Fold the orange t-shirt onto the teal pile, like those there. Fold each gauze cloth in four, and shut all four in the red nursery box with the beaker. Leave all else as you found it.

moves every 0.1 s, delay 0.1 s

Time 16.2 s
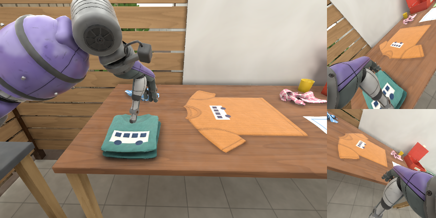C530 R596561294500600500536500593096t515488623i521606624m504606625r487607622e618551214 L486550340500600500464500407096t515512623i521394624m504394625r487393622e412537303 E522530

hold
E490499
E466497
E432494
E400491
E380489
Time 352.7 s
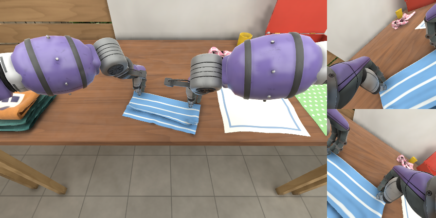C549 R523599345500600500518500598006t515536625i521557625m504558625r488558622e585527293 L476599360500600500475500403005t515464625i521443625m504443625r487442621e412539289 E500549

hold
hold
hold
hold
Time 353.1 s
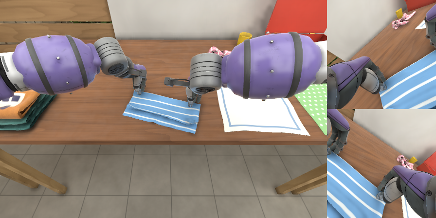C549 R523599346500600500518500598006t515536625i521557625m504558625r488558622e585527292 L476599361500600500475500403005t515464625i521443625m504443625r487442621e413539289 E500549

hold
hold
R500502500 L500502500
R500504500 L500504500
R500506501 L501507500
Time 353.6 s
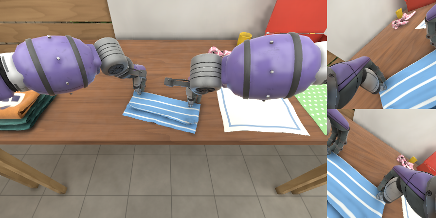C549 R523600346500600500518500598006t515536625i521557625m504558625r488558622e585527292 L476599361500600500475500403005t515464625i521443625m504443625r487442621e413539289 E500549

R500507501 L501508500
R500507501 L501507500
R500505500 L500506500
R500504500 L500506500
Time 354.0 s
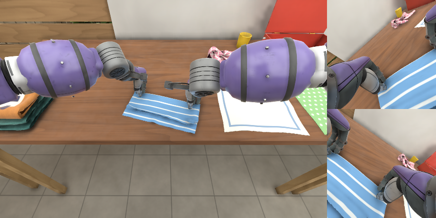C549 R523602346500600500518500598006t515536625i521557625m504558625r488558622e585529293 L477602361500600500475500403005t515464625i521443625m504444624r487442621e413540289 E500549

R500504500 L500504500m500499501
L500502500
hold
hold
R500502499500499500500t501500500 L500502498500499500500
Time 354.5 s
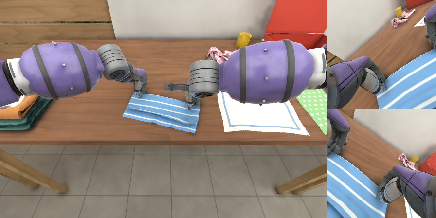C549 R523603346500600500518500598006t515536625i521557625m504558625r488558622e585529293 L477603361500600500475500403006t515463625i521443625m504442626r487442621e414541289 E500549

R500502498500498500500 L499502494500498500500t500501500
R501502496500497500500 L499502489499497499500
R501502494500496500500 L499502485499496499500
R501502493500495500500 L498502484500496500500
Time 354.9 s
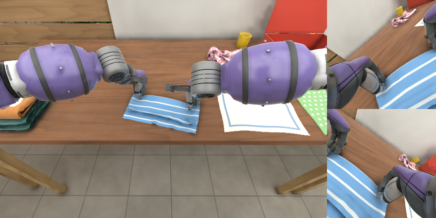C549 R524603345500600500515500599005t515537624i521557625m504558625r488558622e586529292 L476603358500600500478500402005t515462624i521443625m504442626r487442621e412541288 E500549

R501502493500495500500 L499502484500496500500t500503500
R501502492500495500500 L499502483500496500500
R502502492499496500500t500498500 L499502483500496500500
R501502491499496500500 L499501483499496500500t501503501e495498497
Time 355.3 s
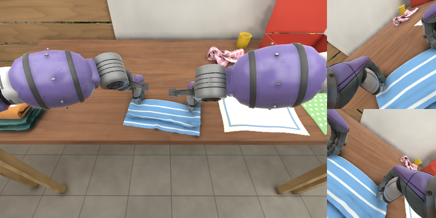C549 R524603343500600501509499600005t516538624i521557625m504558625r488558622e588529291 L476603352500600500483500401005t515462624i521443625m504442626r487442621e409542286 E500549

R501502491500496500500 L499501484499496500500t501503501
R501502491500496500500t500498501 L498501483500496501500
R501502491500496500500 L499501483500497500500t500503501
R501502490499496500500t499498501 L499502483499497500500
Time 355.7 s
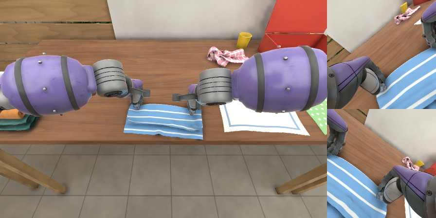C549 R524603339500600501503499600005t515537624i521557625m504557625r488558622e591529289 L476603344500600500489500401006t516463624i521443625m504442626r487442621e407542284 E500549

R501502490499497500500 L499502484499497500500
R501502490500498500500t499497501 L500502484500497500500
R501502489500498500500m500499500 L500502484500498500500
R501502488500497499500 L499502483500498500500t500503502
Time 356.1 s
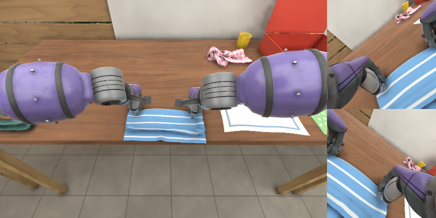C549 R524603335499600501499499600005t515537624i521557625m504558625r488558622e593529288 L476603338500600501493501400006t515463624i521443625m504442626r487442621e405543283 E500549

R501502488t500496500 L499502483499498500500
R500502488499498500500 L499502483499498501500e497499498
R500502488499498500500 L500502484499498500500t499504501e499499499
R500502487500497500500m500501500 L500502484500498500500t499505501e498501498
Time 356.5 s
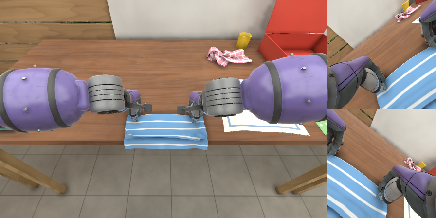C549 R525603331500600500496500600006t515536624i521557625m504557625r488558622e595529287 L475603332500600500495500400005t515462625i521443625m504442626r487442621e403544281 E500549

R501502486t500498501 L500502483500498500500
R501502485499498500500m500499500r500498500 L500502483500498500500
R500502485t501504499i500497499r500494500 L500502483499498500500
R500502484499498500500t501509497i499495498m500496499r500494500 L500502483t500504500
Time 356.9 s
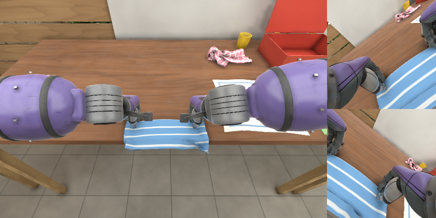C549 R525603326500600500493500600006t515536624i521557625m504557625r488558622e597529285 L476603326500600501498501400006t515463625i521443625m504442626r487442621e402544280 E500549

R500502484t501507498r500495500 L500502483500499500500
R500502484500499500500t500503499i500498499m500499499e503499498 L500502483500499500500t500504500
R500501485 L500502484500498501500
R500501487t500498501i500501501m500501501 L500502487
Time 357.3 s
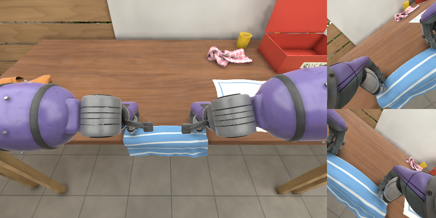C549 R525603319500600500491500600000t515542622i521554624m504554624r488552622e598529284 L476603318501600500500500400007t515465624i521443625m504442626r487442621e401545279 E500549

R500501491 L500502491
R500501495500499500500 L500502495
Rr500499500
Rt500499500 Lt500502501
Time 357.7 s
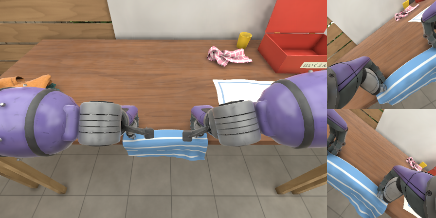C549 R525603316500600501490499599000t515541623i520554624m504554625r488551622e599530283 L476603315500600501501501400007t515465624i521443625m504442626r487442621e401546279 E500549

Rt500498500
Rt500497501
hold
Ri501501501
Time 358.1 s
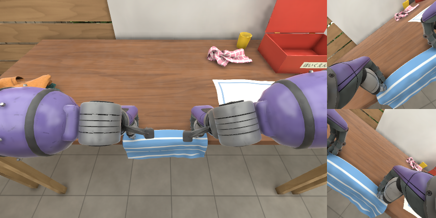C549 R525603316500600501490499599000t515540623i520554624m504554625r488550622e599530283 L476603315500600500501500400006t515464624i521443625m504442626r487442621e401546279 E500549

hold
hold
Lt500502501
Rr500499500
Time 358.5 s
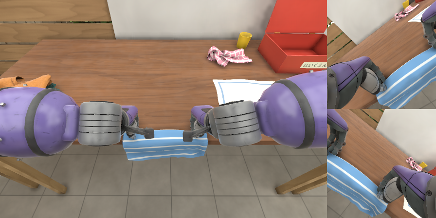C549 R525603316500600501490499599000t515540623i521553625m504554625r488550622e599530283 L476603315500600500501500400006t515464624i521443625m504442626r487442621e401546279 E500549

hold
Lt501502500
hold
hold
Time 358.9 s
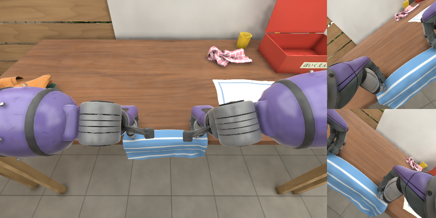C549 R525603316500600501490499599000t515540623i521553625m504554625r488550622e599530283 L476603315500600500501500400006t515464625i521443625m504442626r487442621e401546279 E500549

hold
hold
R500502501 L500502500
R500502502 L500502502
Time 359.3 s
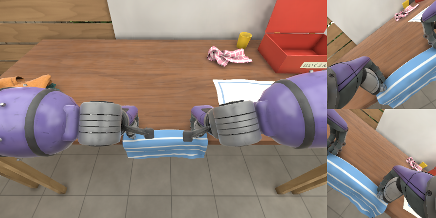C549 R525603316500600501490499599000t515540623i521553625m504554625r488550622e599530283 L476603315500600500501500400006t515464624i521443625m504442626r487442621e401546279 E500549

R500502505 L500502504t501501501
R500502507 L500502507e501496502
R500502509 L500503509
R500502510 L500503510t501498500
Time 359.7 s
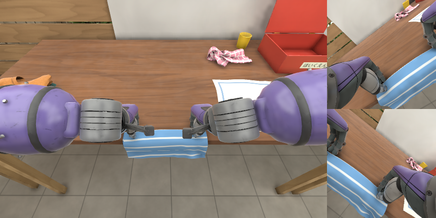C549 R525603317500600500490500599002t515537624i521554625m504554625r488550622e599530284 L476603317500600500501500400009t515467625i521443625m504442626r487442621e402545280 E500549

R500502511 L500503510t501497499
R501502511 L499503511t501496499
R501502512 L499503511t501495499
R501502512 L500503511t501496499
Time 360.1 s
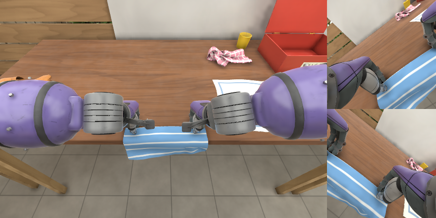C549 R525603321500600500490500599002t515537624i521554625m504554625r488550622e598529284 L476603321500600500501500400008t515466625i521443625m504442626r487442621e402545280 E500549

R500502512 L500503512t501496499
R500502513 L499503513t500496499
R500502514 L499502514t500496499
R500502515 L499502514
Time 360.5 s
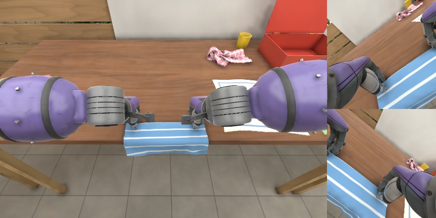C549 R525603326500600500490500599002t515537624i521554625m504554625r488550622e597529285 L476603325500600500501500400006t515464625i521443625m504442626r487442621e403545281 E500549

R501502515 L500502514
R501502515 L500502514
R501502515 L500502515
R500502516 L499502516e503497503
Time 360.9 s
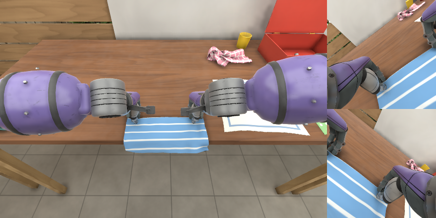C549 R525603331500600500490500599002t515537624i521554625m504554625r488550622e596529286 L475603331500600500501500400005t515463624i521443626m504442626r487442621e404544282 E500549

R500502516 L499502516t500498499e504496504
R500502516 L500502516
R501502517 L500502517t500499499
R501502519 L499502518
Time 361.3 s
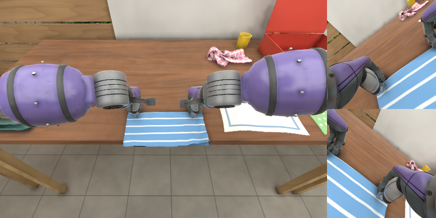C549 R524603337500600500490500599002t515537624i521554625m504554625r488550622e594528287 L475603337500600500501500400005t515463624i521443626m504442626r487442621e406543284 E500549

R501502519e491497506 L499502519t501499500
R500502519e491497506 L499502519
R500502519 L500502519
R501502519 L500502519
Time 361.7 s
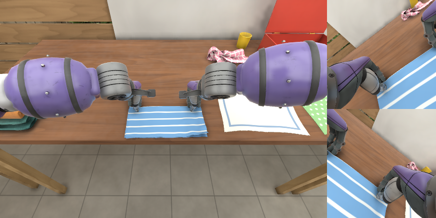C549 R524603345500600500490500599002t515537624i521554625m504554625r488550622e591527289 L475603344500600500501500400006t515464624i521443626m504442626r487442621e408543285 E500549

R501502516 L499502516
R500502512 L499502512
R500502507 L499502507t500499500
hold
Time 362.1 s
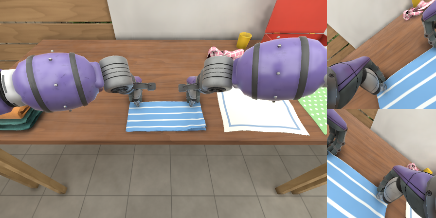C549 R524603350500600500490500599002t515537624i521554625m504554625r488550622e589528290 L475603350500600500501500400006t516463624i521443626m504442626r487442621e410543287 E500549

L500502501
hold
Lt500502500i500497500m500498500r500497500
R501500501t500497500i500504500m500504500r500505500 L500500501t500508500i500492500m500492500r500491500
R501497501t500491501i500511501m500510501r499515501 L500496500t499516500i500486500m500487500r500487500
R500492501t500488500i500514500m500514500r500517500 L500491500t499524500i500483500m500485500r500483500
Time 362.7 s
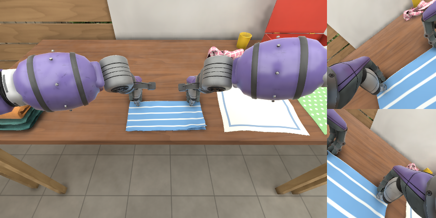C549 R525603351500600500490500599002t515537624i521554625m504554625r488550622e589528291 L475603350500600500501500400007t515464624i521441625m504441626r487441621e411543287 E500549

R499488500t500490500i500511500r500512500 L499487500t500522500i500482500m500484500r501487501
R500487499r500508499 L499488500t500517500i500483500m500482500r501485501e499491501
R501488499 L500490499t500509500r500488500
R502490499 L501492499500502500500
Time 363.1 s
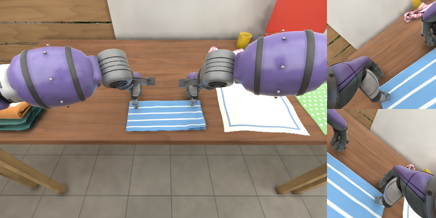C549 R525599350500600500490500599028t515525624i521568625m504568625r487567622e589525290 L475599350500600500501500400056t515490624i521419626m504420626r488421622e410541287 E500549

R502491498 L502493499500504500500
R504491497 L504494498500507499500
R506491495500499500500 L505496497500510500500
R509492494 L505496497500513500500
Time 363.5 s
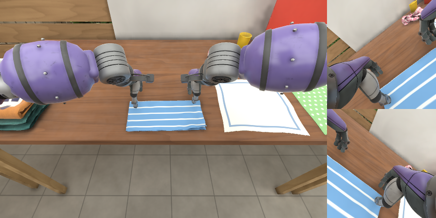C549 R526595350500600500490500599029t515525624i521569625m504569625r487569622e591523289 L476596349500600500496500400066t514494624i521413626m504413626r487413622e409539286 E500549

R510493493499499500500 L506496496500514500500
R512493493 L507496496500516500500
R512493492500499500500 L508496496500518500500
R513494492500498500500 L508496496500519500500
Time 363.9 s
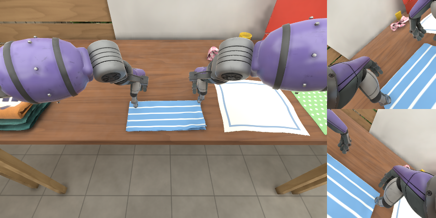C549 R530592347500600500488500599029t515525624i521569625m504569625r487569622e596522285 L478594348500600500476500403066t514494624i521413626m504413626r487413622e407538285 E500549

R513494491 L509497495499519500500e497494499
R513493491500499500500 L509498495499518500500e499495500
R514493491500499500500 L509498495500518499500e498496499
R513493491 L509498495500519499500e500497500
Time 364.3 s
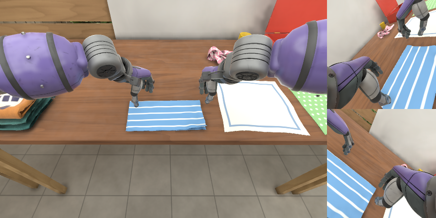C549 R535589343500600500487500599029t515525624i521569625m504569625r487569622e601520281 L482593346499600500451499413066t514494624i521413626m504413626r487413622e406536285 E500549

R512494491500499500500 L508499496500518500500e501498501
R511494491 L509500496500516500500e504499503
R511494490499499500500 L509501495500515500500
R511493491 L509500495500515500500
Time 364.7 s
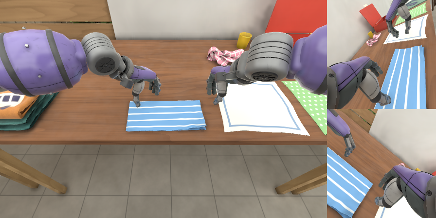C549 R540587340500600501485499599029t515525624i521569625m504569625r487570622e606520275 L485593344500600500432500427066t514494624i521413626m504413626r487413622e407535285 E500549

R510493490500499500500 L508501495500515500500
R510493490 L509501495500515500500
R510493489500499500500 L509501495500515500500
R510493489 L509502495500515500500
